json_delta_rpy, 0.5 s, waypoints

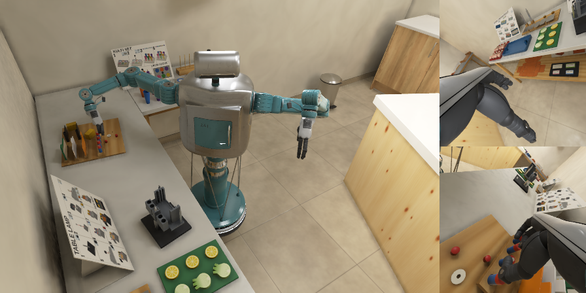R 141 -646 96, 1 0 -100, 78 63 1, 27, tips 16 18 107, 16 76 108, 6 44 74. L 309 420 302, 0 0 -100, -100 0 0, 96, tips 15 12 123, 21 -106 124, 4 -106 125. Base. Camera 1310 196 1129, -75 -10 -66, -15 99 3

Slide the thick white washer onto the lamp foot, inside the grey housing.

{"right": {"position": {"x": -73.2, "y": -11.3, "z": -47.2}, "rotation": {"roll": -0.1, "pitch": 0.8, "yaw": 7.5}, "thumb": {"thumb_x": 0.0, "thumb_y": 0.4, "thumb_z": -0.3}, "index": {"index_x": -0.2, "index_y": -0.7, "index_z": -0.4}, "middle": {"middle_x": 0.0, "middle_y": 0.0, "middle_z": 0.4}}, "left": {"position": {"x": -0.2, "y": -0.2, "z": -0.2}, "rotation": {"roll": 0.1, "pitch": 0.0, "yaw": 0.0}}, "base": {"forward": 0.1, "left": 0.1, "turn_left": 0.0}}
